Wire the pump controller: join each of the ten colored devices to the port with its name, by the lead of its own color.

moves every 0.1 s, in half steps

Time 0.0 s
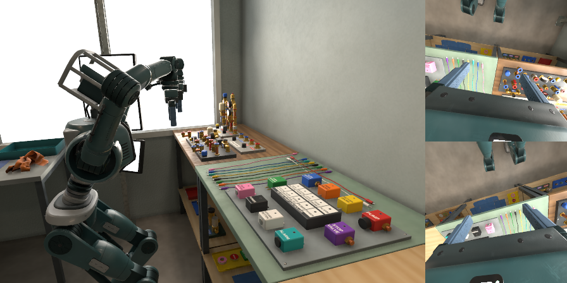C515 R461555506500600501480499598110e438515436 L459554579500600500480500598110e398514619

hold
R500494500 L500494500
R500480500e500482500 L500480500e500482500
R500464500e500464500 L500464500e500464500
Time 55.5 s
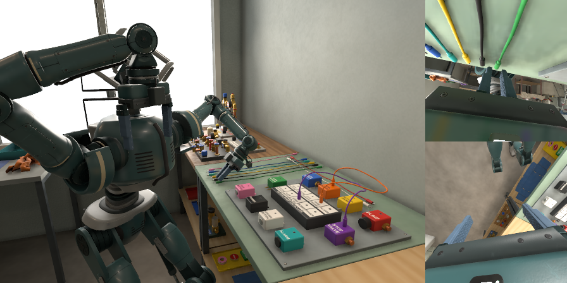C515 R465544395501600500555499583110e399511365 L504627531432571482525500403019e498549588

L500522500
L500514500
L500508500
L500504500
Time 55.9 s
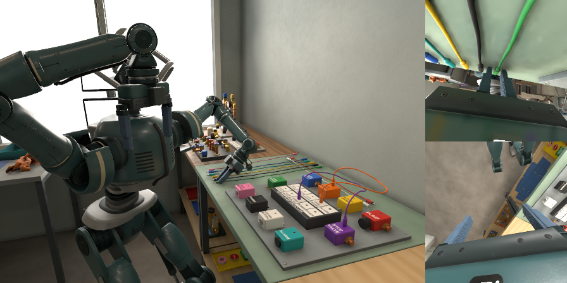C515 R464544395501600500555499583110e399511365 L504630531432571483525500403019e500550587

hold
hold
L502502500500500500481
hold
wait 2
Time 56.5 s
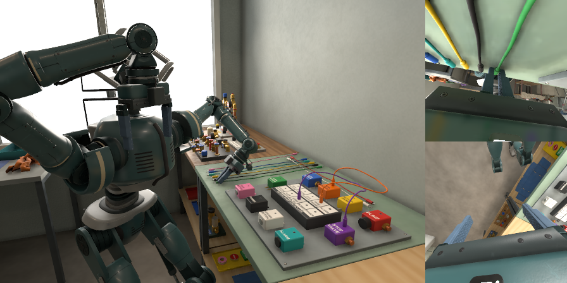C515 R464544395501600500555499583110e399511365 L504630531432571483525500403011e500550587

hold
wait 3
L504486494
L512466489498500498500
L521438483494502492500
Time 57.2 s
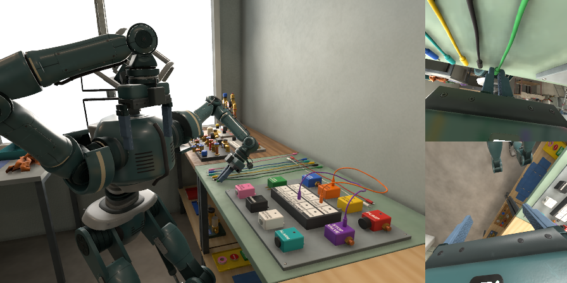C515 R465544395500600500555499583110e399511365 L506627530432571482525500403010e499550587

L531414475487504485500
L539394466479508475500
L550384458471512465500
L564394447468516457500
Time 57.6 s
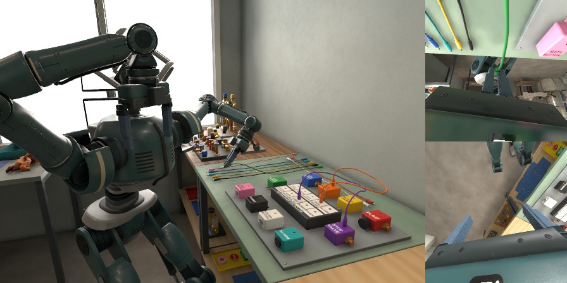C515 R464544395500600500555499583110e399511365 L513608524443579477519485403010e493548589

L581412433468518449500
L599438420468520443500
L612462411471524439500
L616478407475526435500
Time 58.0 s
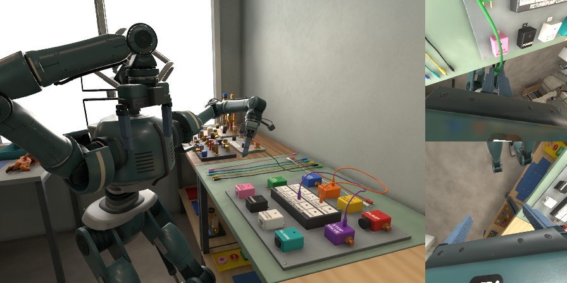C515 R464544395501600500555499583110e399511365 L532591509472589464494461408010e504556586

L618484407479524431500
L620486407485522429500
L618486409491522430500
L618488409495522434500e571536439
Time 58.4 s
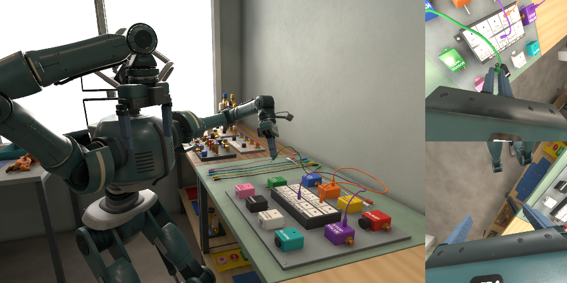C515 R464544395501600500555499583110e399511365 L561587487515587453452465420010e522565575

L618496411499518438500e565534431
L610524419502514442500e551534438
L593558430504512448500e532532455
L560576457506508462500e511530482
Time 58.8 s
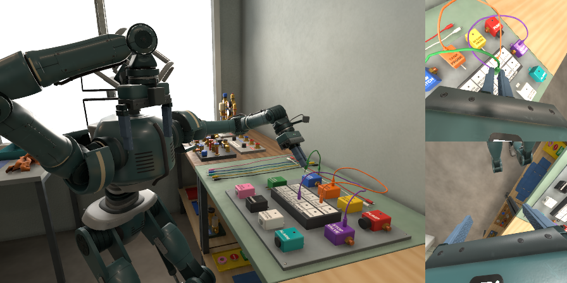C515 R464544395501600500555499583110e399512365 L584592469544575450432491427010e533572562

L529582483503506474500
L510570496
L502548500502500496500
L500530502
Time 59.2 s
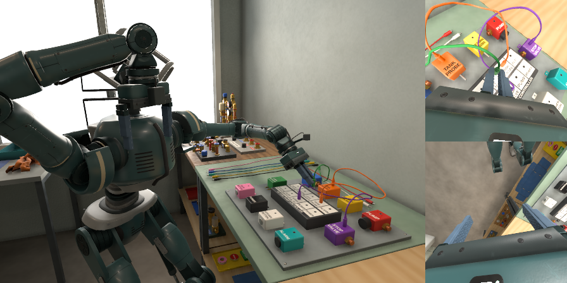C515 R464544395501600500555499583110e399511365 L588605467551570450430500429010e532576563

L498514500500500500500
hold
hold
hold
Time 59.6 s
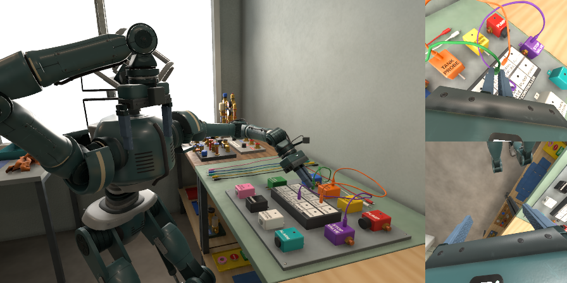C515 R464544395501600500555499583110e399512365 L588608467551570451430500429010e532577563

hold
L502506502
L502510502502500498500
L502514502
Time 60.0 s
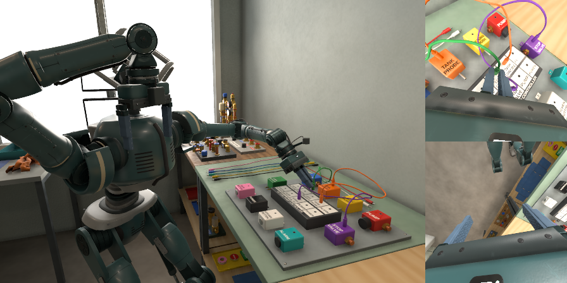C515 R464544395500600500555499583110e399512365 L588609467551570451430501428010e532577563

L500514500
L500516500
L500518500
L500518500
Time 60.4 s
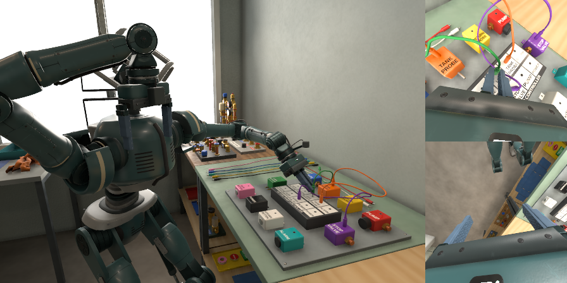C515 R464544395501600500555499583110e399512365 L588612467551571451430502429010e532578563

L500516500
L500520500
L500522500
L500524500
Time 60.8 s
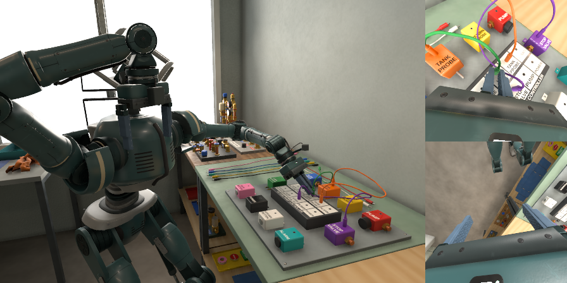C515 R464544395501600500555499583110e399511365 L588615467552570451430502429010e531579563

L500528500
hold
hold
hold
L500510500502500502500
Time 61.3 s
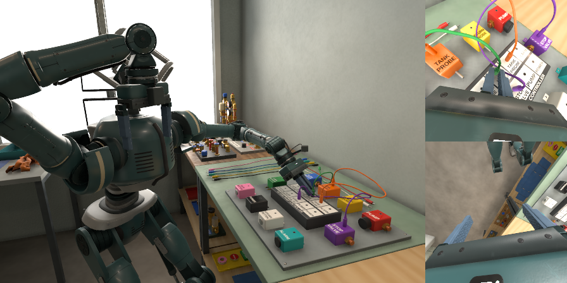C515 R464544395501600500555499583110e399512365 L588616467553569450430502429010e531579563

L500500500500500500500
L500498500
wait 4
L500496500
hold
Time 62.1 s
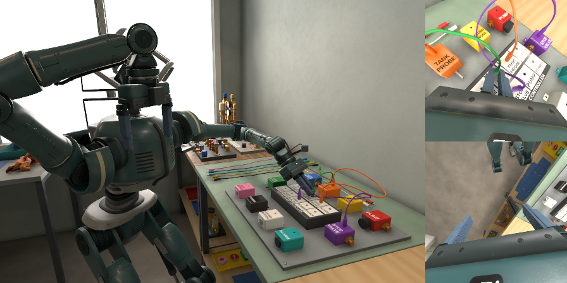C515 R465544395500600500555499583110e399512365 L588616467552569450430502429010e531579563

hold
L500496500500500500510
L500496500500500498509
hold
L500502502500500500500
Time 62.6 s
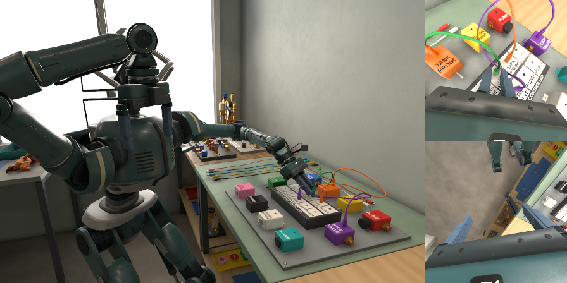C515 R464544395501600500555499583110e399511365 L588615467553569450430502429019e531579563

L496494504
L486480511
L479456517498496504500
L479426521494488510500
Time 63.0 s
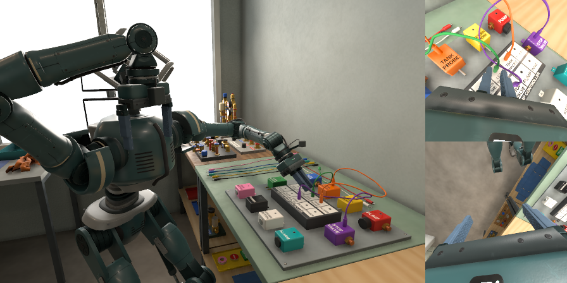C515 R464544395500600500555499583110e399512365 L586610469553569450431501428019e530576566

L485402521485468521500
L493386520474444535500
L509390528468428545500
L526408547464420547500
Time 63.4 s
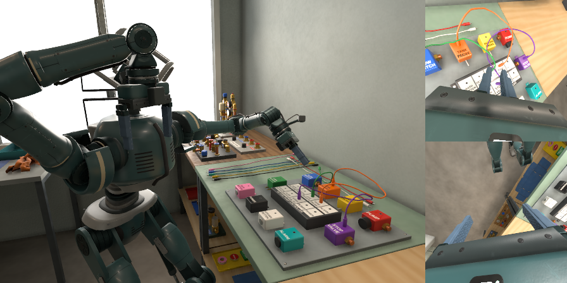C515 R464544395500600500555499583110e399512365 L585587475553573458466473410019e532572564

L539440566462416544500
L547472578460412540500
L551494582460410536500
L553504582463406534500
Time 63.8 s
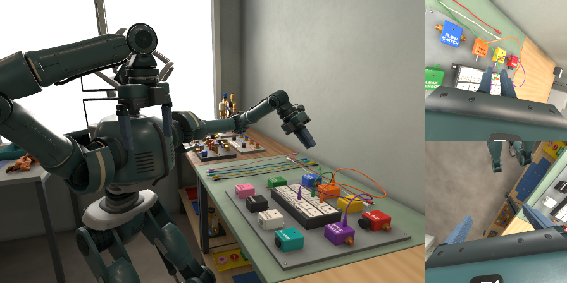C515 R464544395501600500555499583110e399512365 L595578491553579470537447424019e532570564

L553510582463406532500
L551510578461406528500
L553510580463404524500e502494498
L553510580463402520500
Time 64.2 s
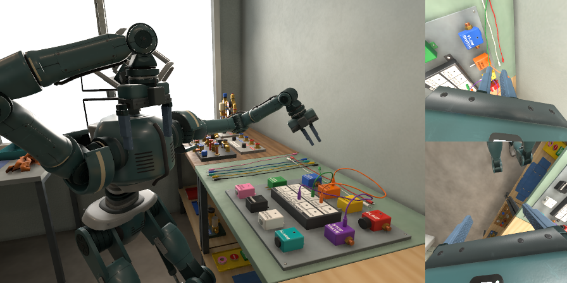C515 R464544395501600500555499583110e399511365 L606580509551584484584447488019e532569565

L553510582463400516500
L551514582465402513500
L550516586466400509500
L550520590466400505500
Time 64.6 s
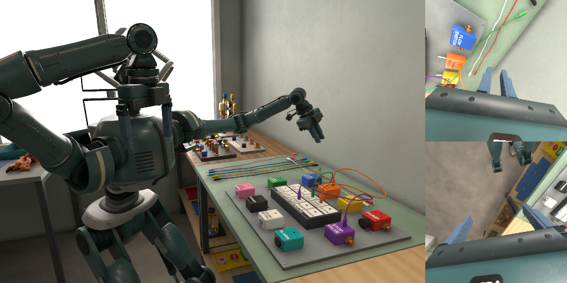C515 R464544395501600500555499583110e399511365 L617583528549587499568462563019e533570562

L550526592466400501500
L548532594466400499500
L546542596470404495500
L546552600472406491500
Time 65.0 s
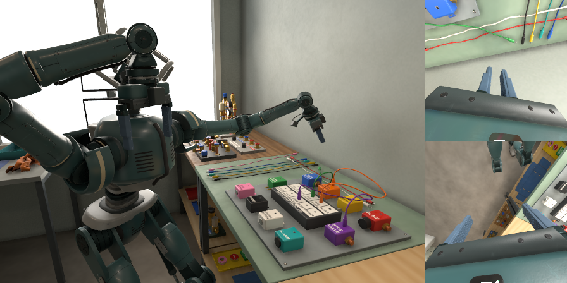C515 R464544395501600500555499583110e399511365 L628590549546588512504484599019e536571558

L540560594476420491500
L529562575482442491500
L518554551490466494500
L509544526498486496500
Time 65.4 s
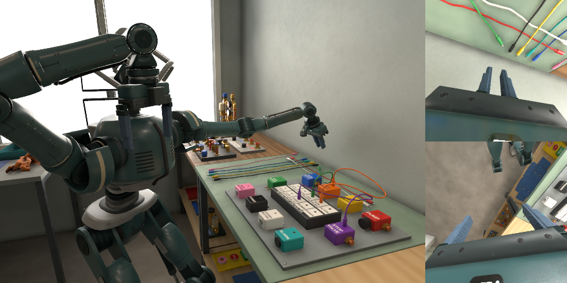C515 R464544395501600500555499583110e399511365 L634603566543588520458499591019e538573554

L503530512
L500516504
L500506500500500500500
hold
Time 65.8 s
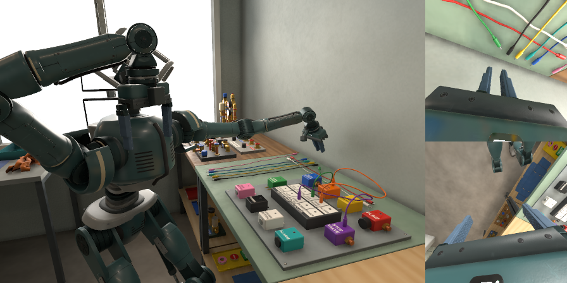C515 R464544395501600500555499583110e399511365 L635607568544587522457499590019e538575555

L500500500
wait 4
L500502500
hold
Le496494506
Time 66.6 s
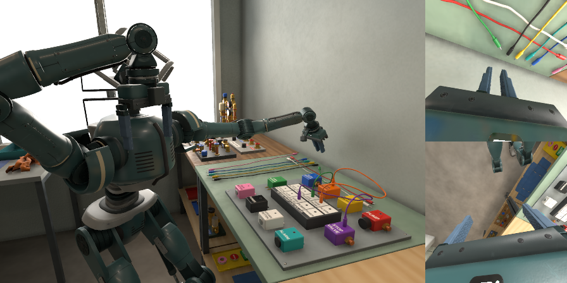C515 R464544395500600500555499583110e399511365 L635608568543587522457499590019e538575555

hold
hold
L500514494502492496507
L500530490508480492500
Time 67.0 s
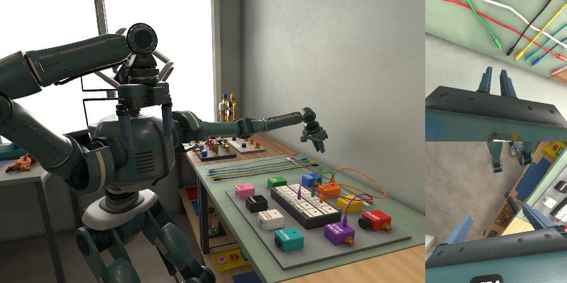C515 R464544395501600500555499583110e399511365 L635609567544587523455499589020e537575556

L498540490515468485500
L498546490517460479500
L498552492517460477500
L498554492517464477500
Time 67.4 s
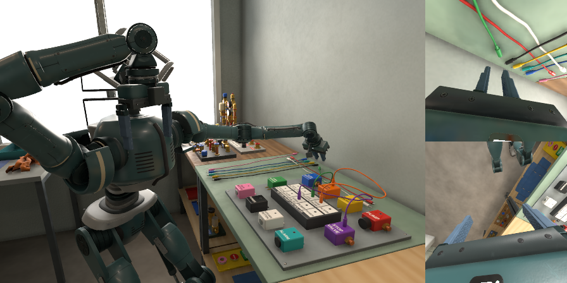C515 R464544395501600500555499583110e399511365 L634619565547576545432498574026e536581555

L498548494511476484500
L498538496504490492500
L498528500
L500520500
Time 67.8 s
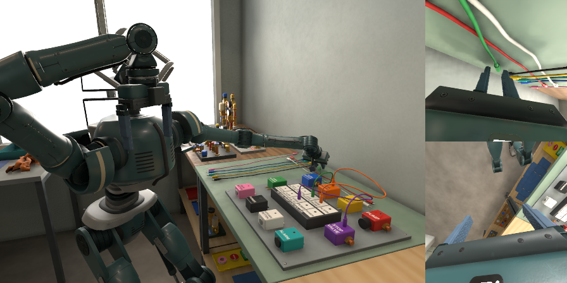C515 R464544395501600500555499583110e399511365 L634627564547570554425500566026e536586553

L500510500
L500504500
hold
hold
hold
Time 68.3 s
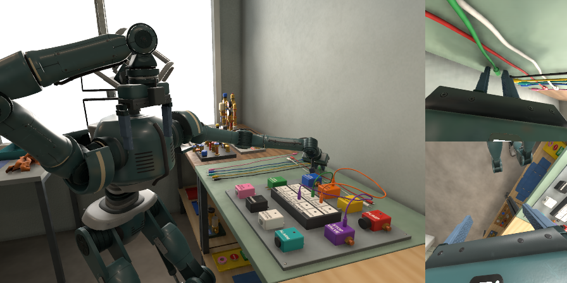C515 R464544395501600500555499583110e399511365 L634629564547570554425500566026e536586552

L500500500500500500474
hold
hold
hold
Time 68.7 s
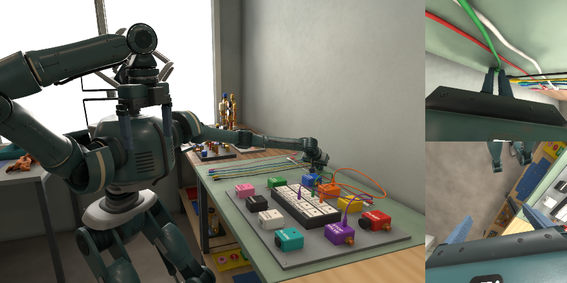C515 R464544395501600500555499583110e399511365 L634629564547570554425500566011e536586552

L500500500
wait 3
L492486494
L485470487498500500500
L473448477490498504500
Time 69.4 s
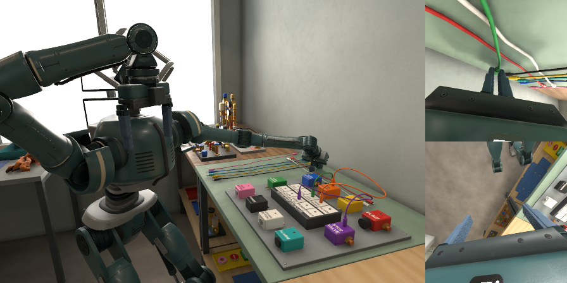C515 R465544395500600500555499583110e399511365 L633627563547570554425500566010e535585555

L463430466482498505500
L454414458468498509500
L446404452453496514500
L438404443445492520500e495464516
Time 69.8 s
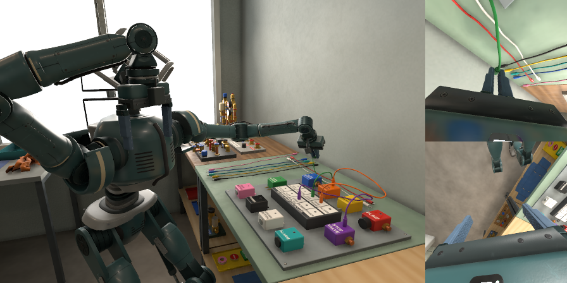C515 R464544395500600500555499583110e399511365 L623608554541583537423511563010e533579561

L429410435439490523500e497466512
L417426428435490527500
L407442422433490531500
L399460416432488535500e483490525
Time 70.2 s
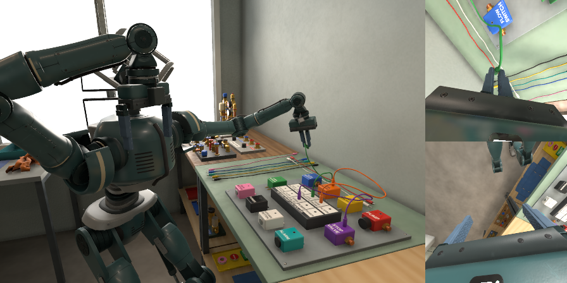C515 R464544395500600500555499583110e399512365 L608593541525597501416522550010e531574565

L396472411434488539500e466486541
L394478411438490541500e458478548
L396488413442490542500e446460554
L405520420450492540500
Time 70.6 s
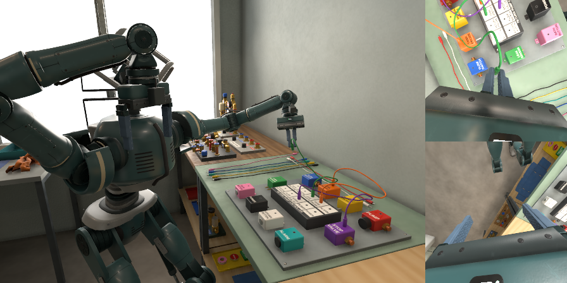C515 R464544395500600500555499583110e399512365 L582588519497588453406514532010e521568575

L421550433456494536500
L454570458469494527500
L483574481481494515500
L496560492492498508500
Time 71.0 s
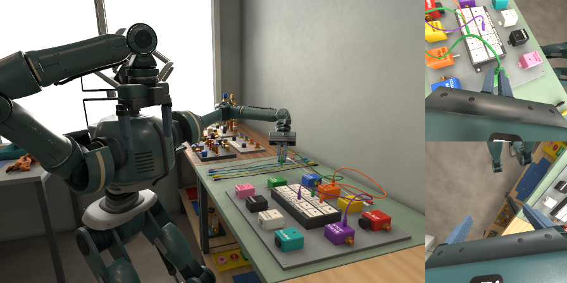C515 R464544395500600500555499583110e399511365 L570600509483574434404502527010e514558581

L500542498
L500526500
L500512500
hold
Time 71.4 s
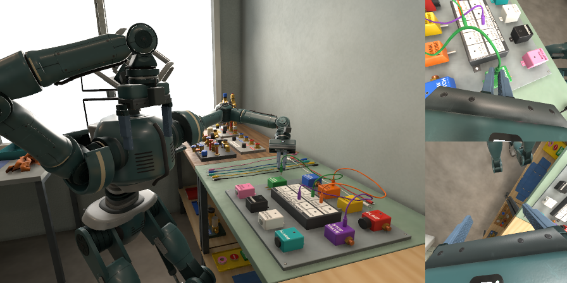C515 R464544395500600500555499583110e399511365 L570608508482572433404501527010e515559581

hold
hold
L502504506500498500500
L501506512
L502508508500498500500
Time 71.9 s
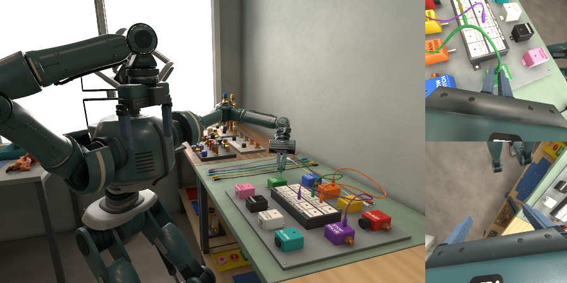C515 R464544395501600500555499583110e399511365 L570609510483572433403501526010e514558581

L500510502
L500510500
L500510500
L500514500
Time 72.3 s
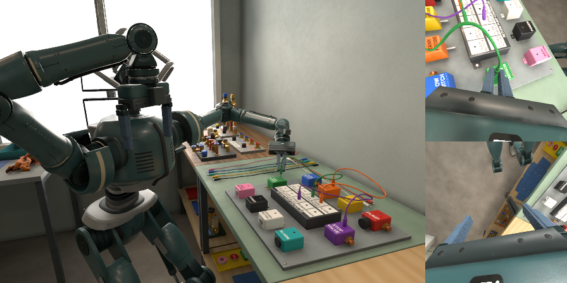C515 R464544395501600500555499583110e399511365 L570611510483572433403501525010e514558581

L500516500
L500518500
L500518500
L500518498
